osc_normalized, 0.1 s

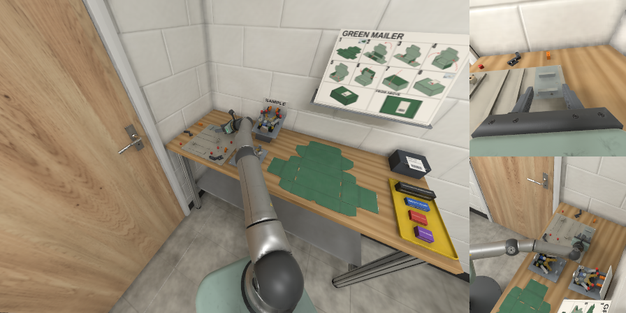R 889 -105 24, 68 58 -45, 65 -76 0, 58. Base. Head -21 44. Camera 9 121 627, 67 -26 -69, -36 -93 0

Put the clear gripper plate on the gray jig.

[0.000, 0.000, 0.050, 0.000, 0.000, 0.000, 0.12, 0.000, 0.000, 0.000, 0.000, 0.000]
